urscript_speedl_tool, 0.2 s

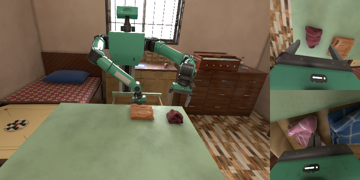R 74 632 1034, 20 98 0, -98 20 3, 3. L 273 420 782, -13 99 -6, -99 -13 0, 105. Base. Camera 1320, 2 40 92, 100 -4 0

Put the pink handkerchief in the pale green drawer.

speedl(in_tool([0.009, 0.035, 0.044, -0.03, 0.04, -0.01]), a=5) # right
rq_move(242) # right
speedl(in_tool([0.000, 0.000, 0.000, 0.00, 0.00, 0.00]), a=5) # left
rq_move(11) # left
set_base([0.000, 0.000, 0.00])
